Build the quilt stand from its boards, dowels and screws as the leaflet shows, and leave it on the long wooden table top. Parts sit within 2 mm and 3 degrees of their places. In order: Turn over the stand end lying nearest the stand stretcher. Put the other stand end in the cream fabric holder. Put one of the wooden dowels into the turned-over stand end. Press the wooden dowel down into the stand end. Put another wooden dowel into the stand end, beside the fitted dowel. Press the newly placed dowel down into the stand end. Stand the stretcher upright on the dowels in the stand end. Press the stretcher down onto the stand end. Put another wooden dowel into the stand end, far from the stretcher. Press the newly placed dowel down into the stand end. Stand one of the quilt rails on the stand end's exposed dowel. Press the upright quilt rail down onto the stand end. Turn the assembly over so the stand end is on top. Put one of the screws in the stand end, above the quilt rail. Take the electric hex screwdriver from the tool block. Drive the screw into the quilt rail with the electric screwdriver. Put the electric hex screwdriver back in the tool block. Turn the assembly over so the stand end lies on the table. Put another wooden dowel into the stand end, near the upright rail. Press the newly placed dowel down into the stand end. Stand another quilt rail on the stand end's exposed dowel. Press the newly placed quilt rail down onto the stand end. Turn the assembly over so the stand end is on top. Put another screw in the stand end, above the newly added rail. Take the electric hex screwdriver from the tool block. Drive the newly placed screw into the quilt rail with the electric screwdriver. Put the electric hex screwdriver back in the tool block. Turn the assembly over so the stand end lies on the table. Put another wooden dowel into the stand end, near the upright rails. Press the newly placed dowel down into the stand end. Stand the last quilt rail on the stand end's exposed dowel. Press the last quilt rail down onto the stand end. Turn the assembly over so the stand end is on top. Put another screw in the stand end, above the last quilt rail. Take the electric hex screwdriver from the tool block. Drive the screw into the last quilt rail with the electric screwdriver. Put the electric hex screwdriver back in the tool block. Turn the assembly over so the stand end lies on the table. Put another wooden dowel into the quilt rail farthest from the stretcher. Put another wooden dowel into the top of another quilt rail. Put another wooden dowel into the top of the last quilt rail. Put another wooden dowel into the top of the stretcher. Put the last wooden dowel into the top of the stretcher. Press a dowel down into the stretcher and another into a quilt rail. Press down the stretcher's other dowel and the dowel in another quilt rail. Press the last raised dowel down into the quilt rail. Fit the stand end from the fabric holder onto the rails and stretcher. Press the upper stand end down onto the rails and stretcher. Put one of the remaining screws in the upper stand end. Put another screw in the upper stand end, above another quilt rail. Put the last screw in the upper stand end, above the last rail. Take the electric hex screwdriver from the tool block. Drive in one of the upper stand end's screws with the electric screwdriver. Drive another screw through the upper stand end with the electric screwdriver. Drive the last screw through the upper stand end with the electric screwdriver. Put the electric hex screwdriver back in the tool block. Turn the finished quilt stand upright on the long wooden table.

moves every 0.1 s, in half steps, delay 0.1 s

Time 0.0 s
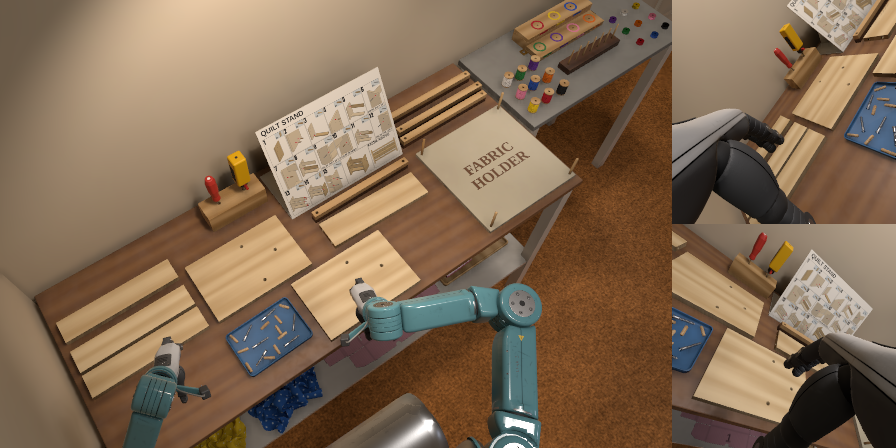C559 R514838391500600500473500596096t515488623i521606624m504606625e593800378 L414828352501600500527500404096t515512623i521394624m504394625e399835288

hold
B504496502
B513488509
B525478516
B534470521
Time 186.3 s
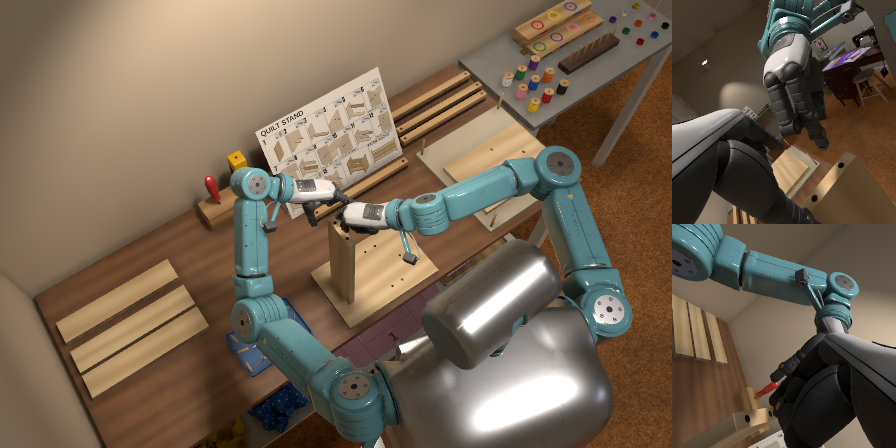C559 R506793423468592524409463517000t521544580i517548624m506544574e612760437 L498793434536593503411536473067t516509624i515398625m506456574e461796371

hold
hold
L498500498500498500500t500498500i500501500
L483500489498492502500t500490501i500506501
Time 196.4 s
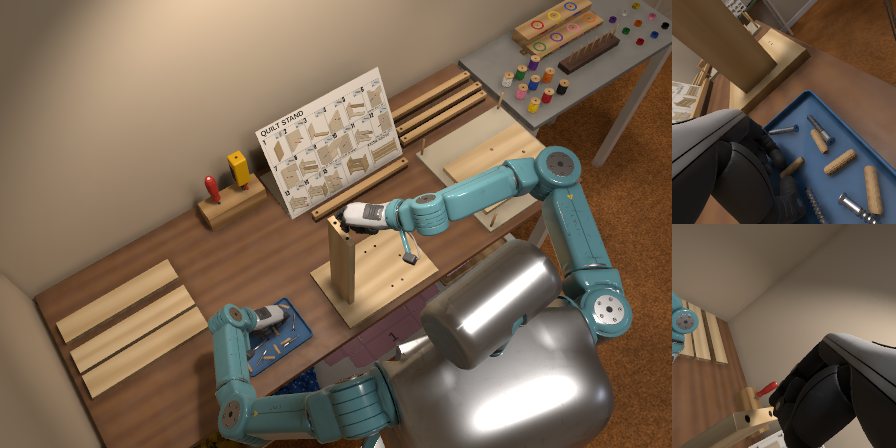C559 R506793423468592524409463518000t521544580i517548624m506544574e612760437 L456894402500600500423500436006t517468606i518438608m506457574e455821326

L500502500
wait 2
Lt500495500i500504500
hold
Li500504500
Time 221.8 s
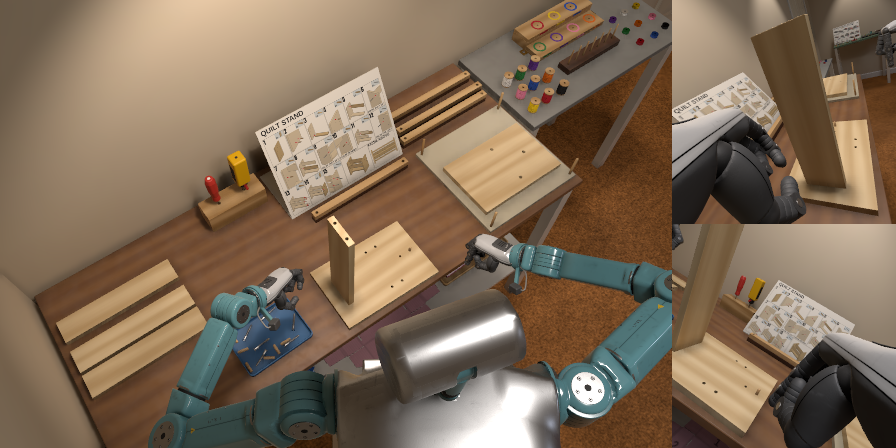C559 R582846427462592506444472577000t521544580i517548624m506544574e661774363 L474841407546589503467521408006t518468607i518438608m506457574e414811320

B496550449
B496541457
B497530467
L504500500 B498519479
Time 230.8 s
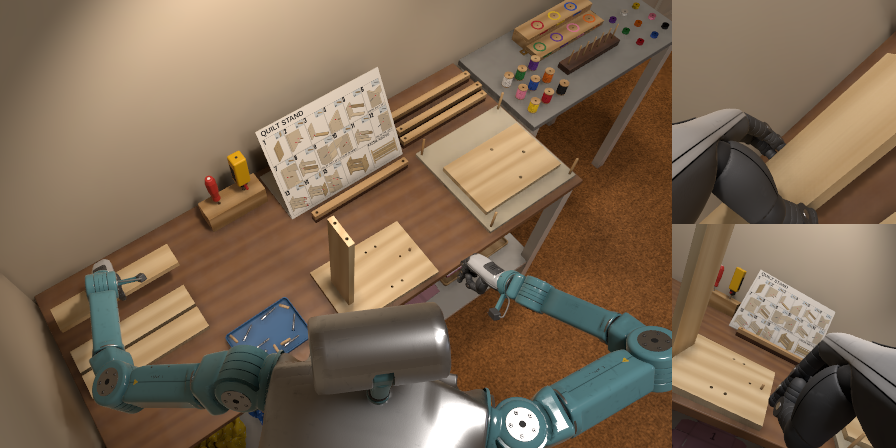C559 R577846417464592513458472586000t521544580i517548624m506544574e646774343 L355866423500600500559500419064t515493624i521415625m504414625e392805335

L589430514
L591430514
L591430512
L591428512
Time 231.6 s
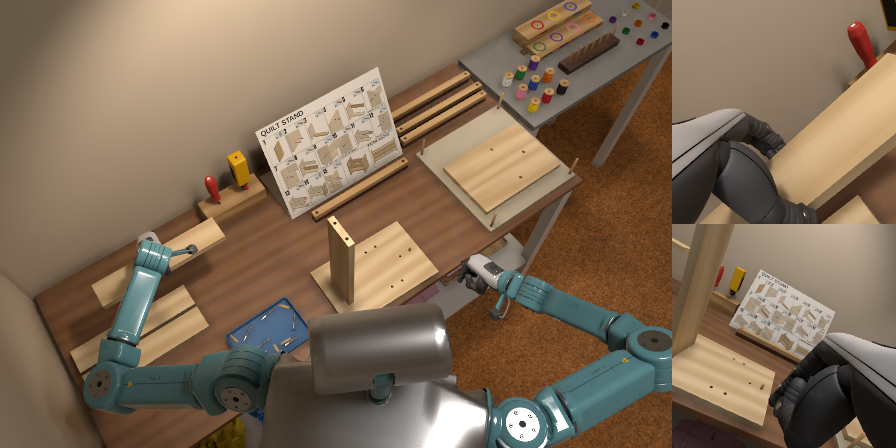C559 R577846417464592513458472586000t521544580i517548624m506544574e646774343 L395835429500600500559500419064t515493624i521415625m504414625e390798339

L593428514
L591428514e485406559
L589428512e489358561
L581430511e501322556
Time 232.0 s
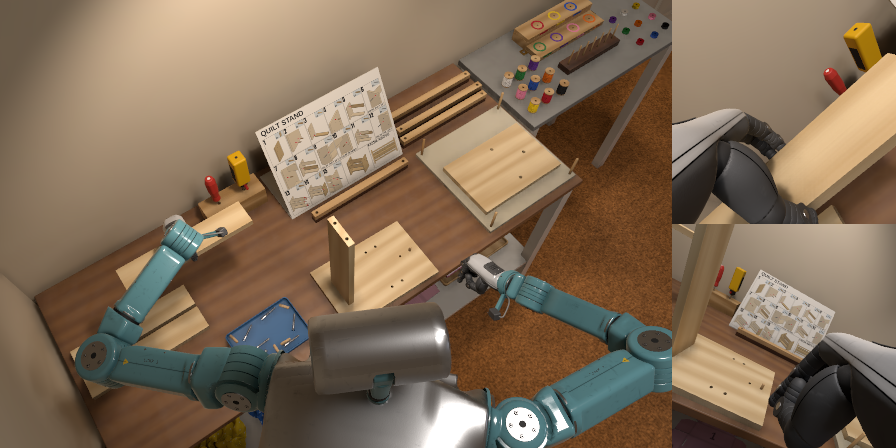C559 R577846418464592513458472586000t521544580i517548624m506544574e646774343 L412823431500600500558500419064t515493624i521415625m504414625e387779351

L577434511e524324552
L583436511
L589432514
L591428514
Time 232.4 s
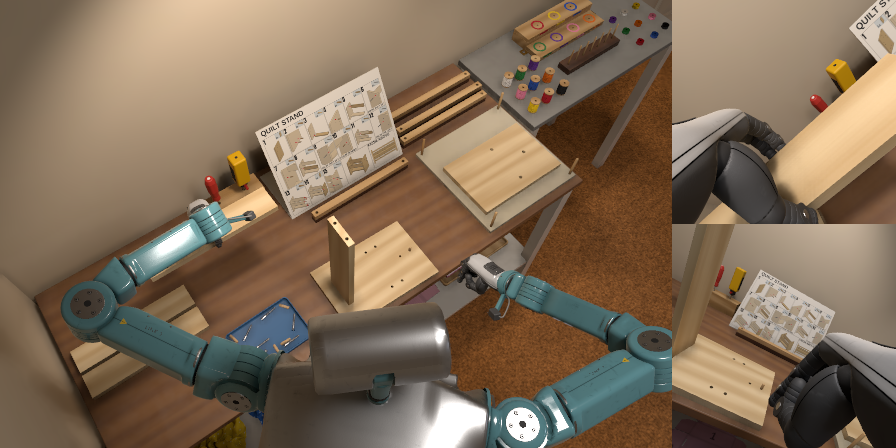C559 R577846417464592513458472586000t521544580i517548624m506544574e646774343 L429809433500600500558500419064t515493624i521415625m504414625e395746362

L593428514
L591428514
L591428514
L591428512
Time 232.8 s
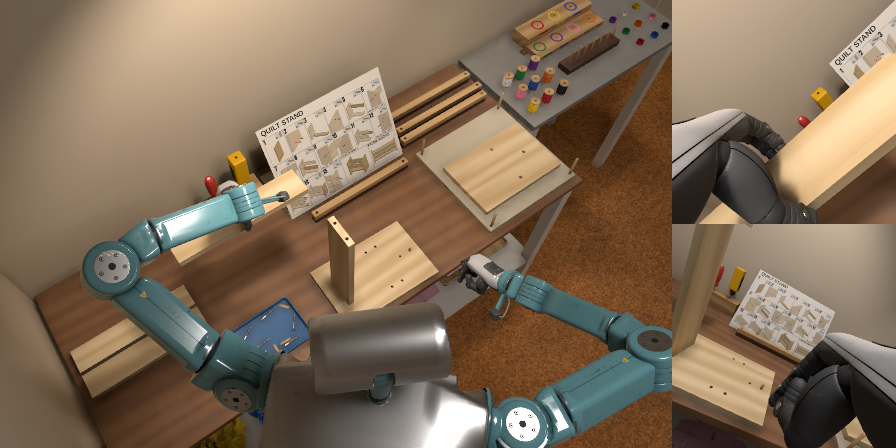C559 R577846417464592513458472586000t521544580i517548624m506544574e646774343 L448794436500600500558500419064t515493624i521415625m504414625e410729370

L591428512e572454528
L581436511e557478533
L567446510e541496534
L547460508e530502529
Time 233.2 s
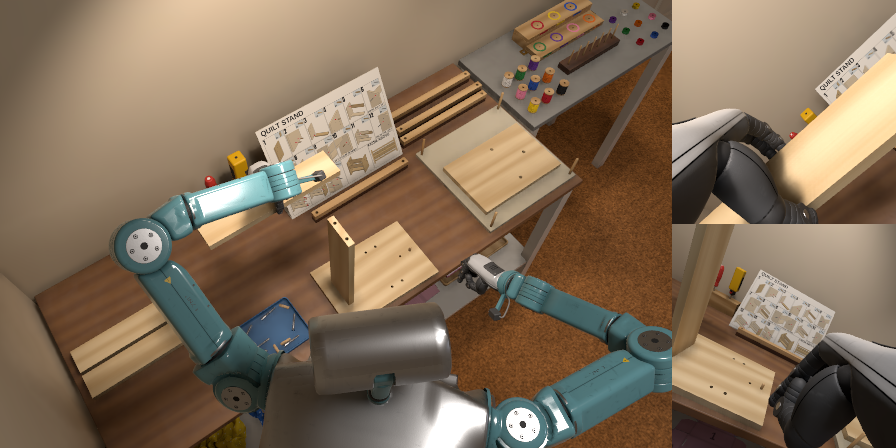C559 R577846417464592513458472586000t521544580i517548624m506544574e646774343 L466781439500600499558499419064t515493624i521415625m504414625e422723377

L532472505e520504520
L518484502
hold
hold
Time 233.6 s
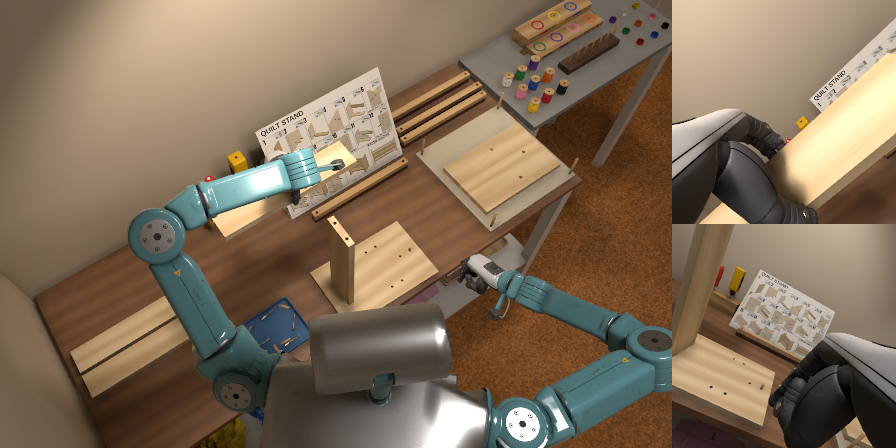C559 R577846417464592513458472586000t521544580i517548624m506544574e646774343 L473776439500600499558499419064t515493624i521415625m504414625e425723380

L500498500
hold
B500499500
B501496502
B502492505
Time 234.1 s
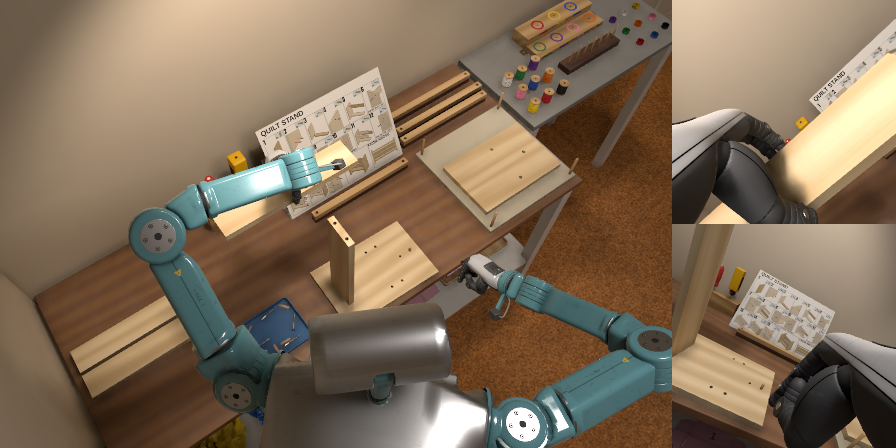C559 R577846418464592513458472586000t521544580i517548624m506544574e647774344 L473776439500600500558499419064t515493624i521415625m504414625e426723379

B504487509
B505483512
B507478516
Lt502460492m501514498 B508473519
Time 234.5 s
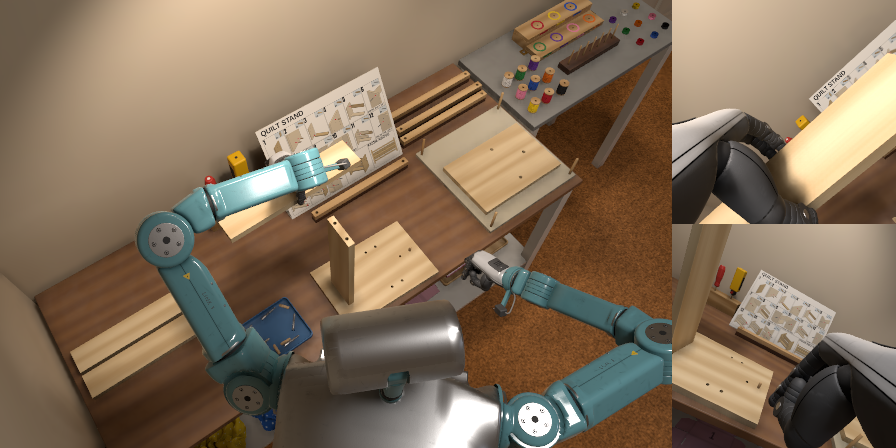C559 R581846420463592511455472584000t521544580i517548624m506544574e653774349 L476776439501600500561499421064t515493624i521415625m504414625e431723377

B509468521
B511464524
B512460527
B513457530
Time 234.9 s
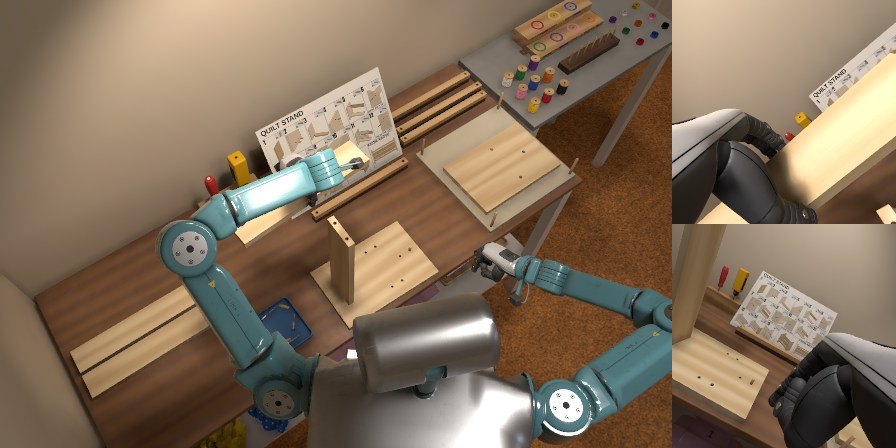C559 R590846428462592508448472580000t521544580i517548624m506544574e666774361 L484776437501600500568499426064t514493624i521415625m505414625e442723372

B515453533
B516449535
B517446537
B518443539
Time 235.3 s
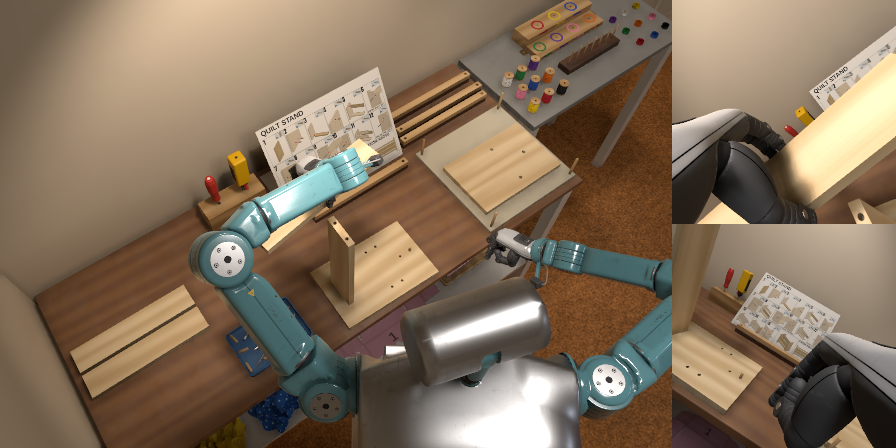C559 R599846437462592504440472575000t521544580i517548624m506544574e683774379 L492776436501600500574499433064t514493624i521415625m505414625e459723367

B519441542
B520438543
B521436544
B521434546
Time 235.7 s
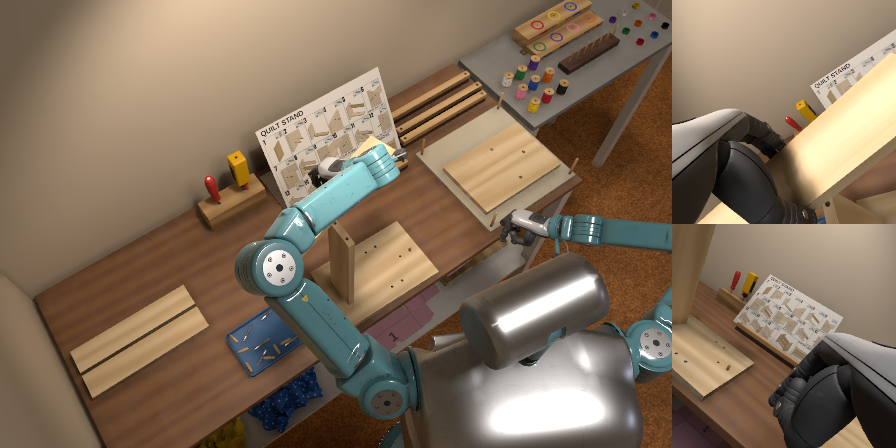C559 R611846453462592499430472565000t521544580i517548624m506544574e700774405 L506776436501600500583499445064t514493624i521415625m505414625e480723364

B522432547
Lt504460492m499515498 B523431548
B523430549
L500500502 B523430549
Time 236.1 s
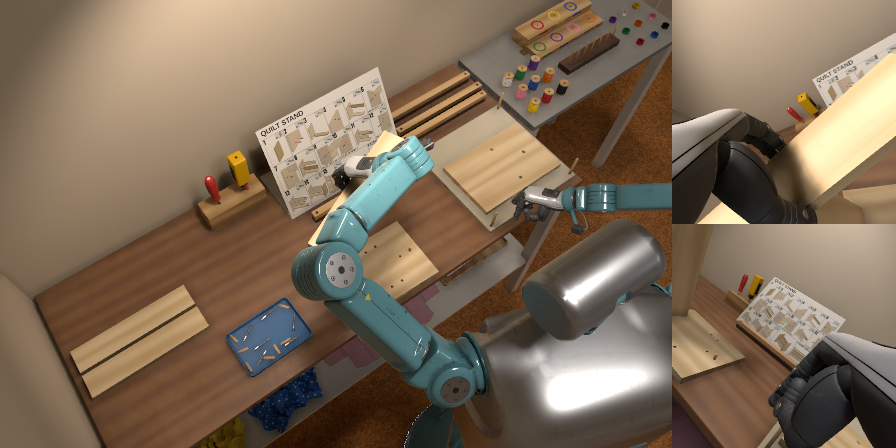C559 R620846468462592494422472556000t521544580i517548624m506544574e716774436 L518776438501600500590499456064t515493624i521415625m504414625e504723363

B523430549
B523430549
B523430549
B522430548
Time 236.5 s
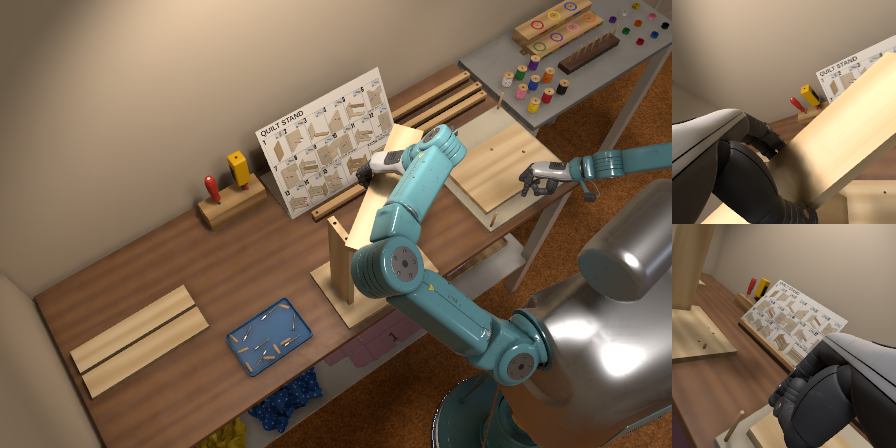C559 R627846487463592488414472543000t521544580i517548624m506544574e727774469 L531776442501600500595499470064t515493624i521415625m504414625e528723365

B522431547
B522433546
B521435545
B520436544
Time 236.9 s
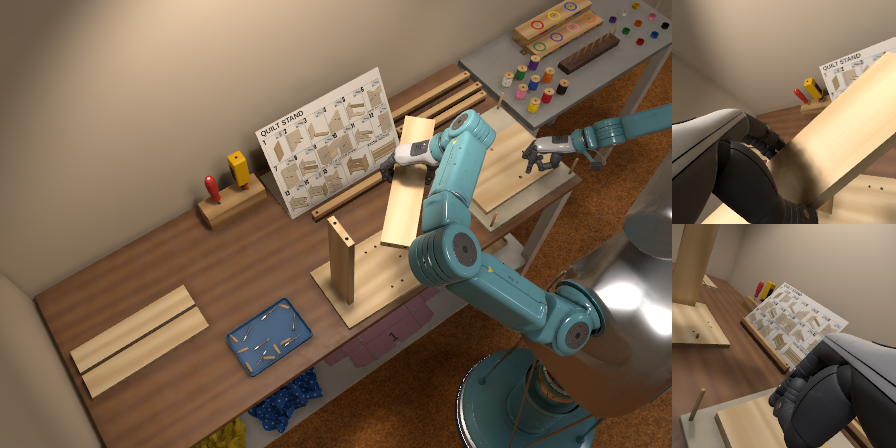C559 R632846506465592483409472531000t521544580i517548624m506544574e733774503 L543776447501600500599499484064t515493624i521415625m504414625e551723371

B520438543
B519441541
B518445539
B516448536
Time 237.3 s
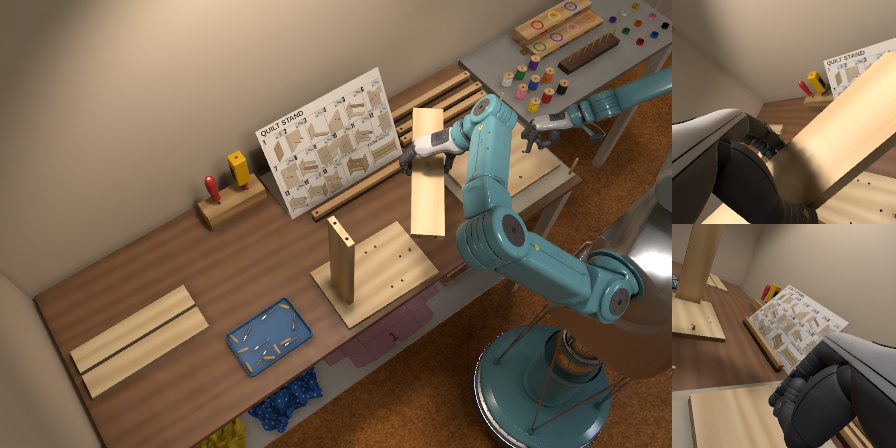C559 R634846525468592478406472518000t521544580i517548624m506544574e735774532 L553776455501600500600499498064t515493624i521415625m504414625e571723379

B515451534
B514454532
B513457529
B512461526
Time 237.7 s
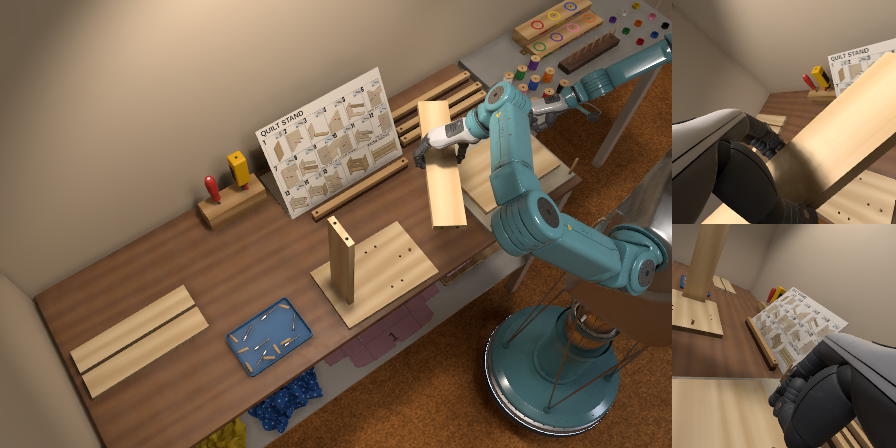C559 R634846536470592476405472510000t521544580i517548624m506544574e733774556 L560776459501600500600499506064t515493624i521415625m504414625e585723387

B510466524
B509471521
B507475517
B506479514
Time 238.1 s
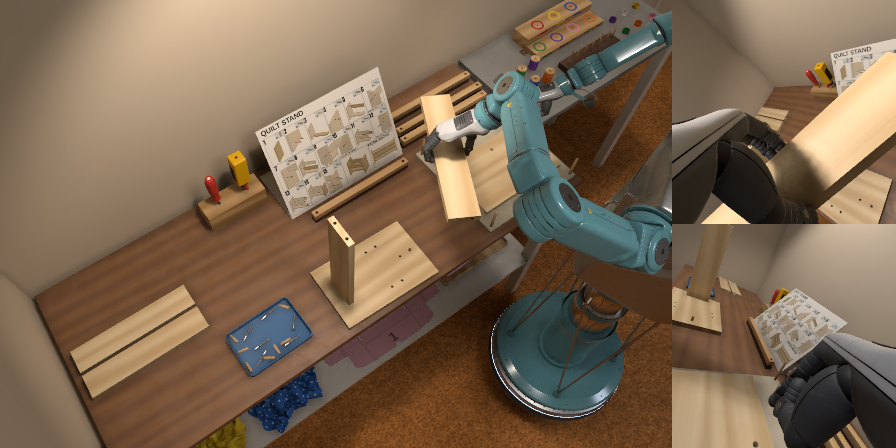C559 R633846545472592474404472504000t521544580i517548624m506544574e731774571 L564776463501600500599499513064t515493624i521415625m504414625e594723393

B505484511
B503489508
B502494504
hold
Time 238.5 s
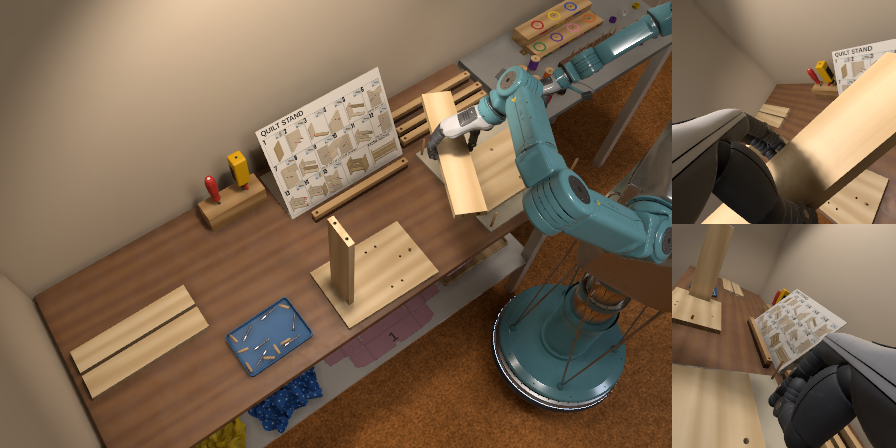C559 R632846548472592473404472501000t521544580i517548624m506544574e730774577 L565776465501600500599499515064t515493624i521415625m504414625e597723396

hold
hold
hold
hold
L498494498504510500500
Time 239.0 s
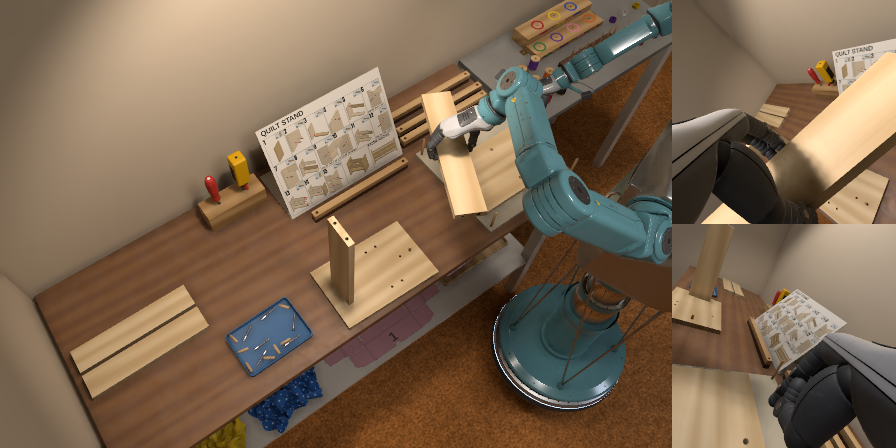C559 R632846548472592473404472501000t521544580i517548624m506544574e730774577 L565776465501600500599499515064t515493624i521415625m504414625e597723396

L494488496510522501500
L491482493514532499500
L489480491518542500500
L487478491520548500500
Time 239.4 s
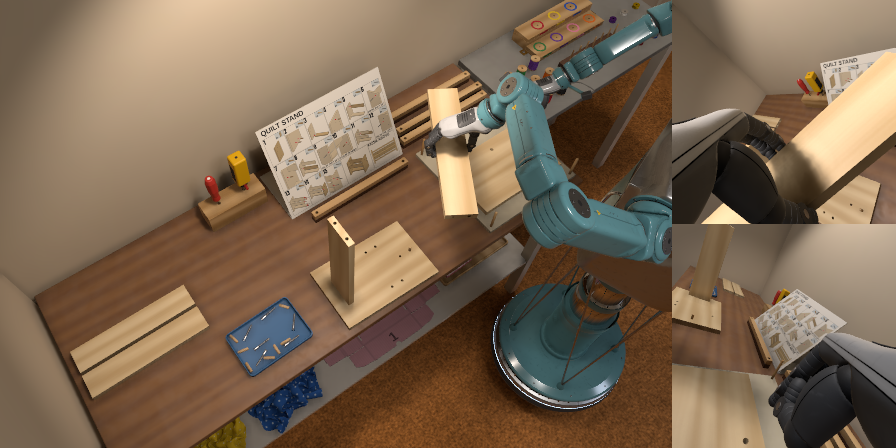C559 R632846548472592473404472501000t521544580i517548624m506544574e730774577 L564774465501600507600499497064t515493624i521415625m504414625e596728385

L485476491522552500500
L485476491524554500500
L485476491524554500500
L485476491524554500500
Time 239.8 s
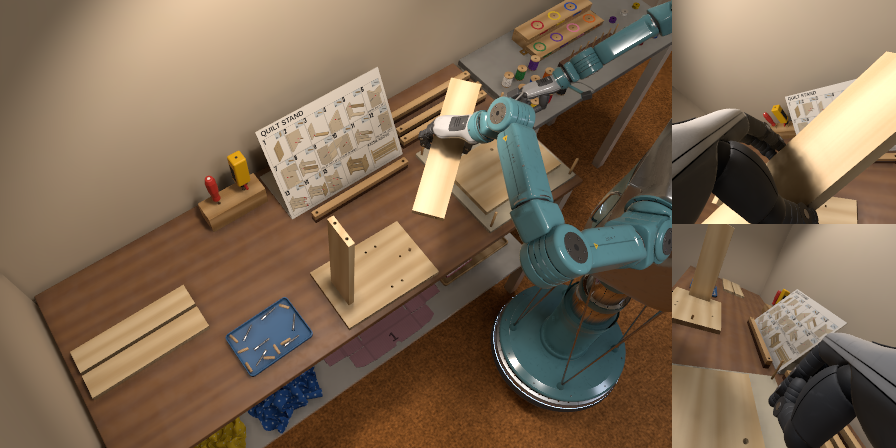C559 R632846548472592473404472501000t521544580i517548624m506544574e730774577 L561769463507597523592503461064t515493624i521415625m504414625e596739371

L483474492524554502500
L483476492524554502500
L483480492524552500500t502459492m501514498
L485494493526540498500
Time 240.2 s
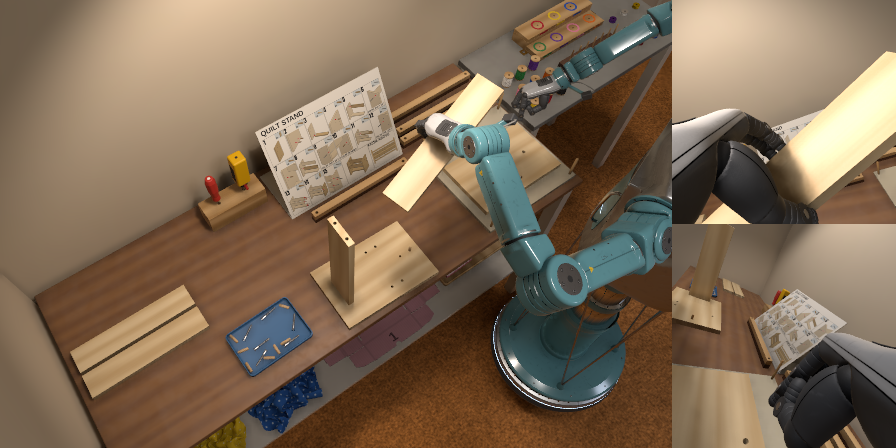C559 R632846548472592473404472501000t521544580i517548624m506544574e730774577 L558764462517592535570513430064t515493624i521415625m504414625e595748366

L485512491528522498500
L489542489533494495500
L491566489537470489500
L493580489537460485500
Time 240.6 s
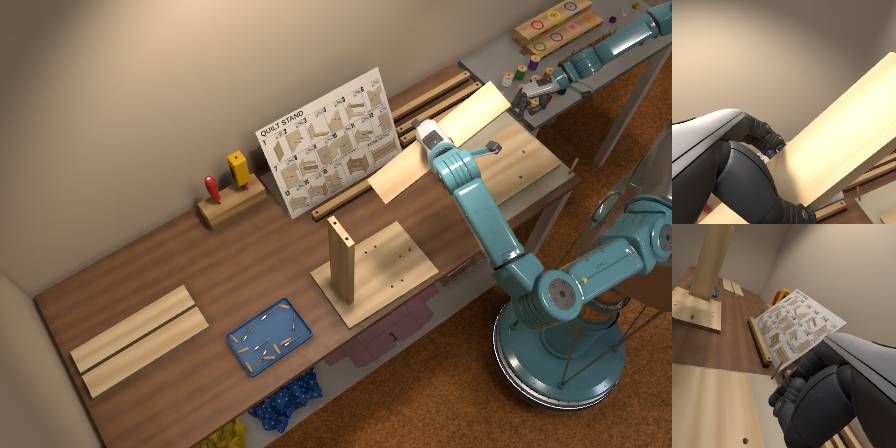C559 R632846548472592473404472501000t521544580i517548624m506544574e730774577 L555769461522582553565527430064t513493624i521415625m505414626e597759358

L495578490537458485500
L497562494531466489500
L500546496525476492500
L498538496521480494500
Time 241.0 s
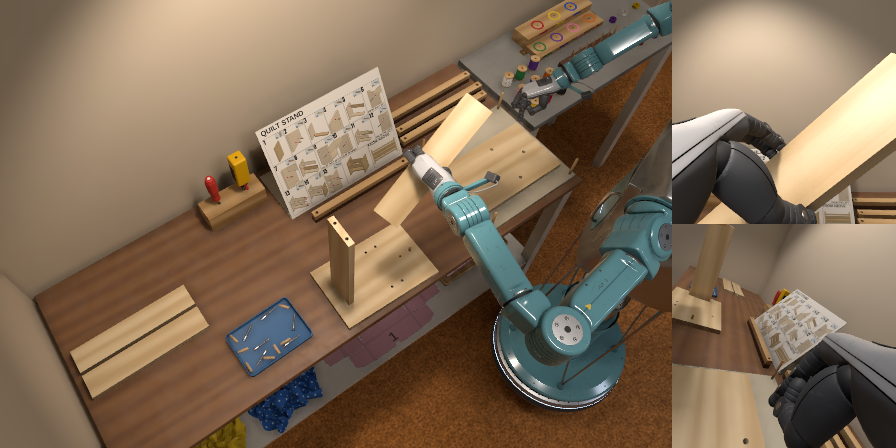C559 R632846548472592473404472501000t521544580i517548624m506544574e730774577 L553784460511563577585534459064t513493624i521415625m505414626e603770350

L496538496519480494500t505459492i499526496
L496536496517480493500
L498534498515482493500
Re500500498 L500532498515482493500e504518496
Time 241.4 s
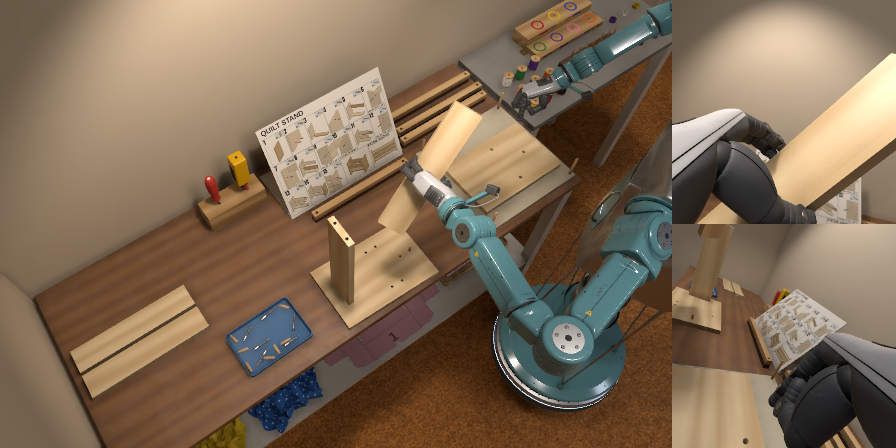C559 R632846548472592473404472501000t521544580i517548624m506544574e730774577 L552791459503554584590534474064t513493624i521415625m505414626e606773348

Re500500498 L498530498517482493500e504524498
L496530498516482495500t506459492e506530499
L496536496521480494500
L497548494525474492500e518590506
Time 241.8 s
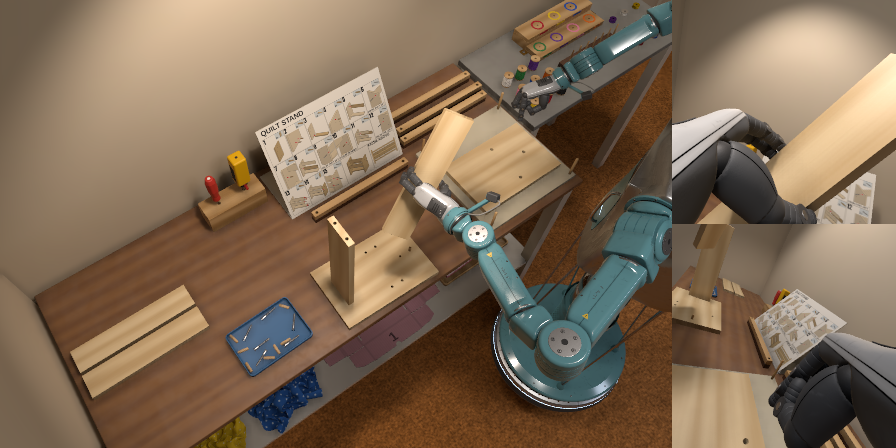C559 R632846548472592473404472501000t521544580i517548624m506544574e730774577 L551797459494544590594533490064t514493624i521415625m505414626e607781348

L496554498527472490500e531628515
L498564500531468489500e551660533
L498574498535462487500
L498580498537458485500
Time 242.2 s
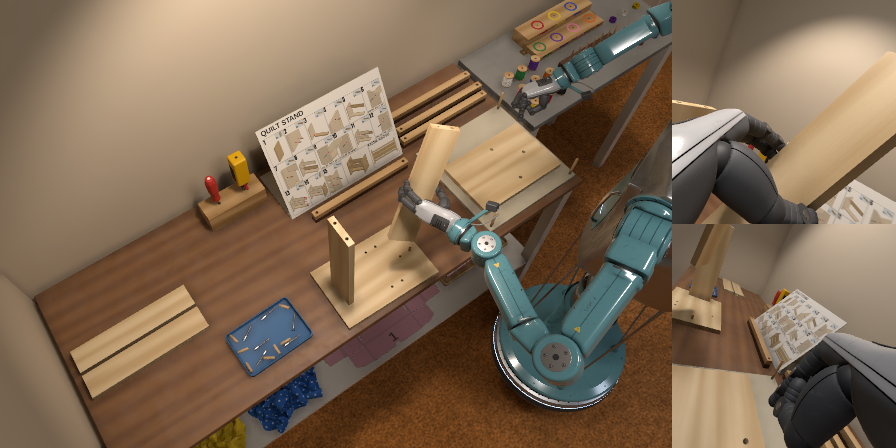C559 R632846548472592473404472501000t521544580i517548624m506544574e730774577 L550809458477525594595525517064t515493624i521415625m505414626e617812354

L496580500537458485500e608654598
L496580500537460487500e613626612
L496582500535464487500e614598620
L498578500523474492500e603566611
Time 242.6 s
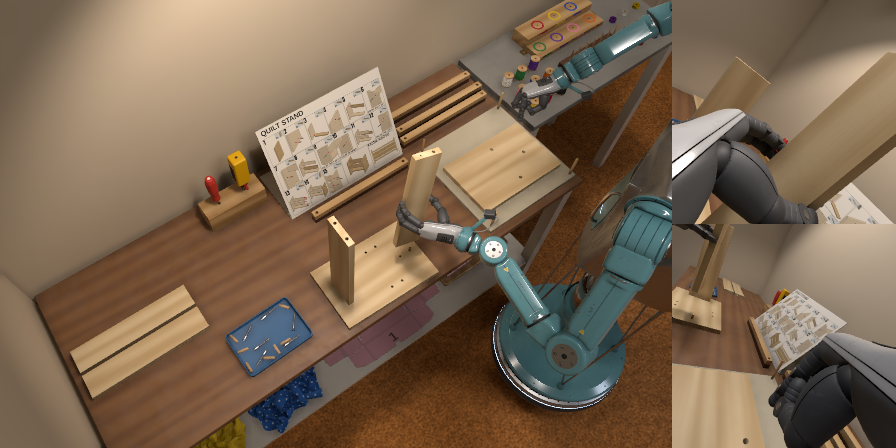C559 R632846548472592473404472501000t521544580i517548624m506544574e730774577 L548825457451504587587506549064t515493624i521415625m505414626e640839377

L502572502510488497500e579540587
L502556502e550520554
L500538500500500498500e527510532
L500518500e513502515
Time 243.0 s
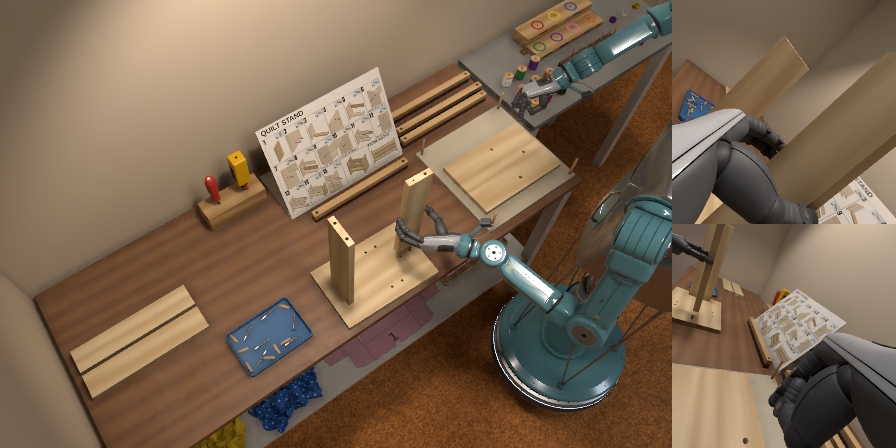C559 R632846548472592473404472501000t521544580i517548624m506544574e730774577 L548839457444499583583500556064t515493624i521415625m505414626e652845390

Le504500504
hold
hold
hold
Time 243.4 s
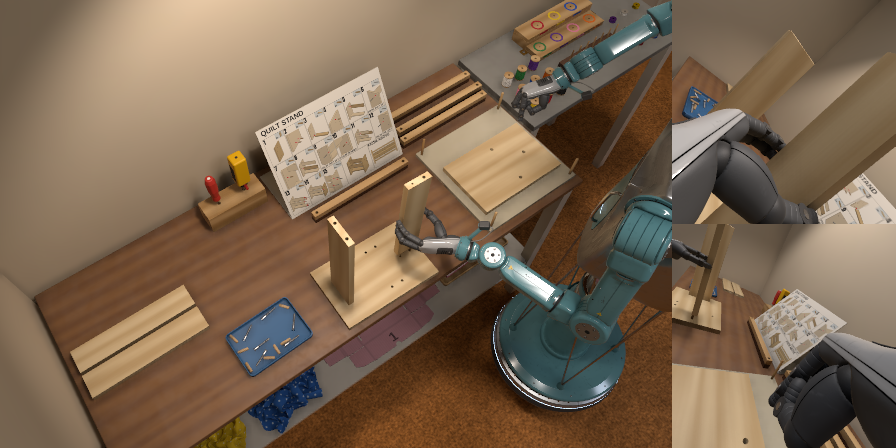C559 R632846548472592473404472501000t521544580i517548624m506544574e730774577 L548840457444500583583499556064t515493624i521415625m505414626e653845391

hold
L500498498
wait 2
L500498500
hold
L500498500
L500498498
L500500496
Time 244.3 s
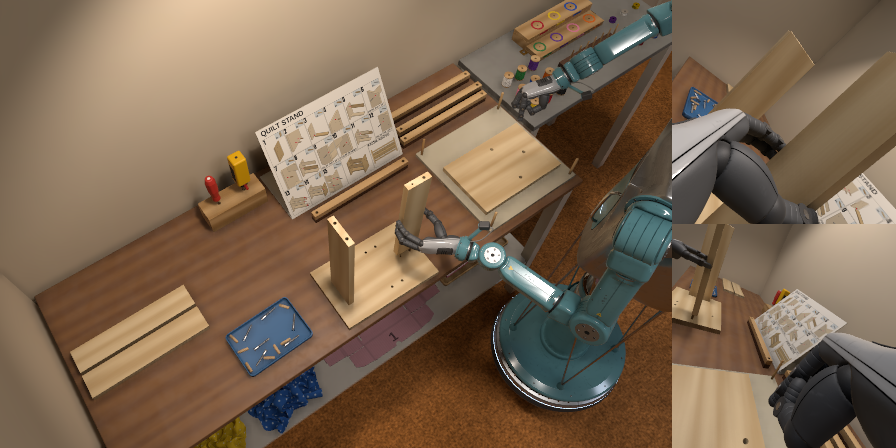C559 R632846548472592473404472501000t521544580i517548624m506544574e730774577 L547840457444500583583499556064t515493624i521415625m505414626e653845390

L501502494
hold
L500502496
L500500498
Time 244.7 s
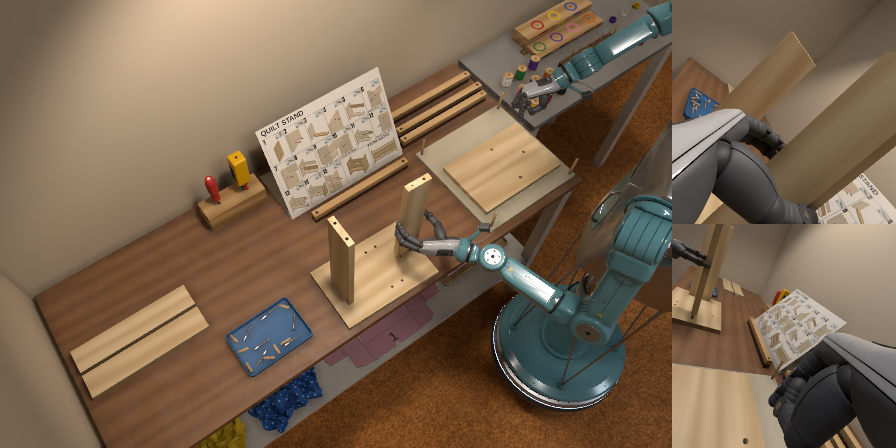C559 R632846548472592473404472501000t521544580i517548624m506544574e730774577 L547841456444500583583499556064t515493624i521415625m505414626e653845390

hold
hold
L502500500
L502502500
L502504500
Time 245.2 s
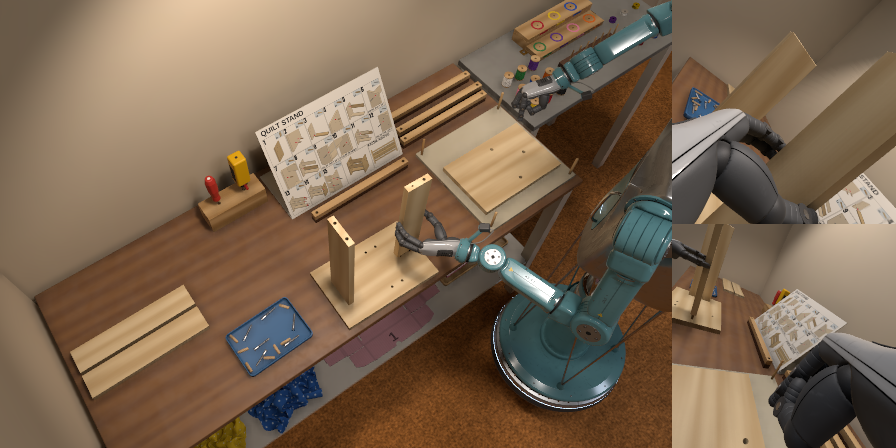C559 R632846548472592473404472501000t521544580i517548624m506544574e730774577 L548841456444500583583499556064t515493624i521415625m505414626e654845390

hold
L502502500
L500506500
L500510500
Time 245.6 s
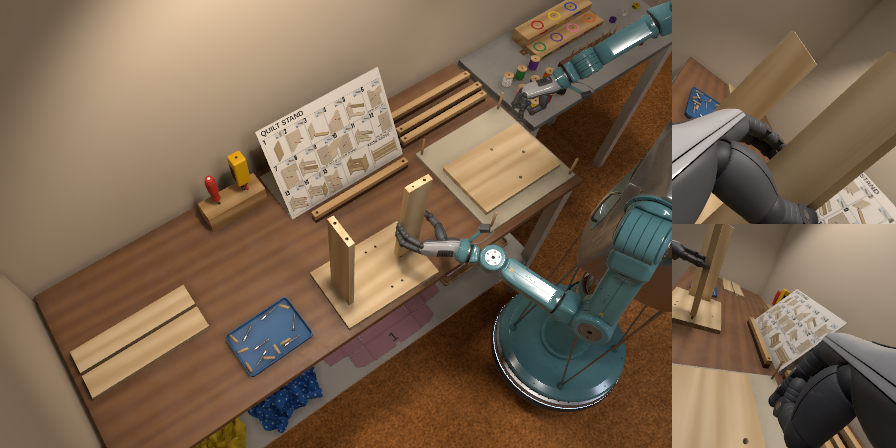C559 R632846548472592473404472501000t521544580i517548624m506544574e730774577 L548842456444500583583499556064t515493624i521415625m505414626e655845391

L500510500
L502510500
L500512500e507502511
L500512500e505502508
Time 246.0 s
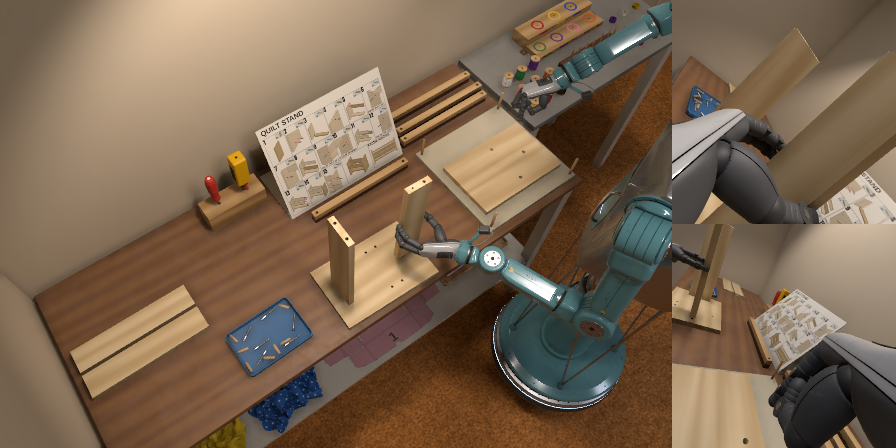C559 R632846548472592473404472501000t521544580i517548624m506544574e730774577 L548844456444500583583500556064t516493625i522415625m505414626e656846394

Le504502504
hold
hold
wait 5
L502506500500502498500
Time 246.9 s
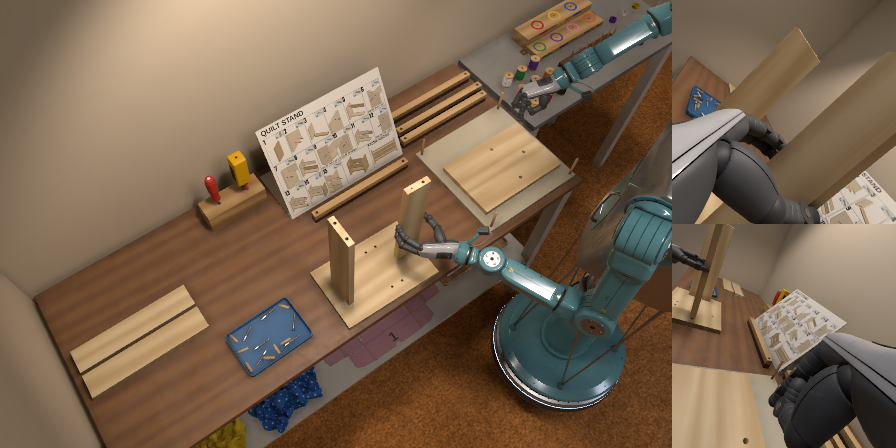C559 R632846548472592473404472501000t521544580i517548624m506544574e730774577 L548844456444499583583500556064t517493625i522415625m505414626e656846395

hold
hold
L502506500
hold
Lt501459491m499514497
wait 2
L502506500500502498500
hold
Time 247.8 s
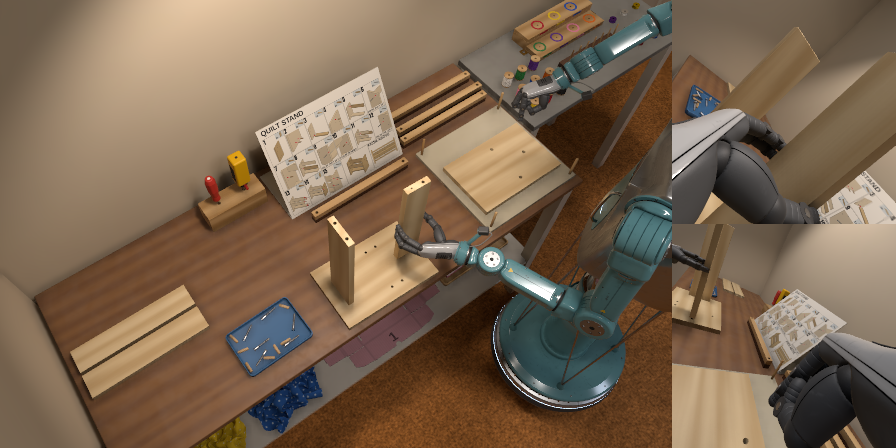C559 R632846548472592473404472501000t521544580i517548624m506544574e730774577 L548844456444499583583500556064t516493625i522415625m505414625e656846394

hold
L502506500500502500500
hold
hold
